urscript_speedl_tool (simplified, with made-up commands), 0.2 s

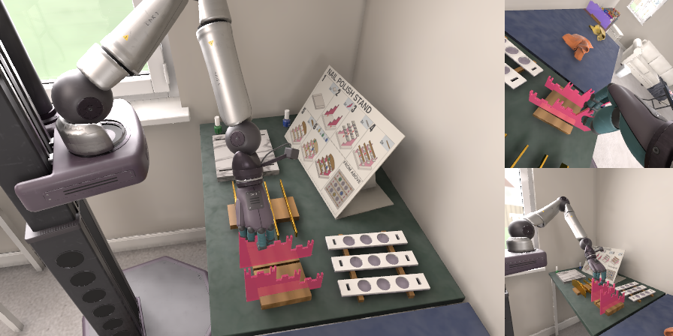R 6 647 480, 0 100 0, 20 0 -98, 0, tips 15 38 124, 24 53 125, 6 54 125, -10 42 56, -22 42 51. Base. Camera 1544, -2 67 75, 100 3 0

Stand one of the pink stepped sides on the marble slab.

speedl(in_tool([0.022, -0.140, -0.081, 0.00, 0.00, -0.82]), a=5)
rq_move(255)
set_thumb([0.000, 0.000, 0.000])
set_index([0.000, 0.000, 0.000])
set_middle([0.000, 0.000, 0.000])
set_ring([0.000, 0.000, 0.000])
set_little([0.000, 0.000, 0.000])
set_base([0.000, 0.000, 0.00])
